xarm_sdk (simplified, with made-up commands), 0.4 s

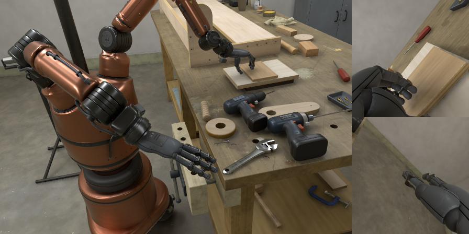R 718 -274 1081, 18 5 -98, 94 28 18, 41, tips 58 74 73, 28 122 78, 5 132 82, -19 125 78. L 527 450 999, 20 23 -95, -64 -71 -30, 37, tips 13 -14 104, 17 -63 106, 4 -64 106, -10 -64 102. Camera 1032 -609 1519, -56 63 -54, 78 61 -10
right.set_servo_cartesian([717.9, -274.2, 1080.9, 169.4, 0.3, 106.5])
right.set_gripper_position(433)
right.move_thumb(57.6, 73.5, 72.8)
right.move_index(28.5, 122.2, 78.5)
right.move_middle(5.1, 132.0, 82.0)
right.move_ring(-19.1, 124.7, 78.0)
left.set_servo_cartesian([526.8, 449.6, 998.6, -162.4, 0.1, -42.2])
left.set_gripper_position(391)
left.move_thumb(13.1, -14.0, 104.5)
left.move_index(17.4, -63.4, 105.5)
left.move_middle(3.6, -64.0, 105.5)
left.move_ring(-10.5, -64.2, 101.9)

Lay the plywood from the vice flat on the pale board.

right.set_servo_cartesian([717.8, -274.5, 1080.9, 169.4, 0.3, 106.5])
right.set_gripper_position(428)
right.move_thumb(57.6, 74.0, 73.0)
right.move_index(28.5, 122.3, 78.4)
right.move_middle(5.1, 132.1, 82.0)
right.move_ring(-19.0, 124.3, 77.7)
left.set_servo_cartesian([521.2, 443.6, 1019.0, -162.3, 0.1, -42.2])
left.set_gripper_position(390)
left.move_thumb(13.0, -14.5, 104.2)
left.move_index(17.3, -63.6, 105.6)
